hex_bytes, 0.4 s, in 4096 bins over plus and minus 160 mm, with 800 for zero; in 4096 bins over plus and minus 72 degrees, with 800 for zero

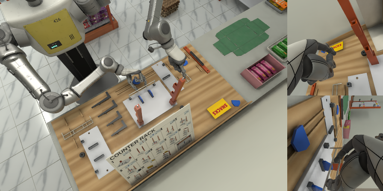R -39 836 404, 42 61 -67, 87 -5 50, 26, tips 14 25 134, 17 86 135, 7 49 68, -11 47 60. L 157 733 458, 8 99 -7, -80 11 59, 0, tips 27 -85 102, 31 -118 131, 6 -44 70, -11 -41 63. Base. Camera 1701, -2 92 38, 100 2 0

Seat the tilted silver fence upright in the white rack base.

7F181E7E87FE8EB80DE51800800800800800800800800800800800800800800800800800800FFF800800800800800800800800800800800800800800800
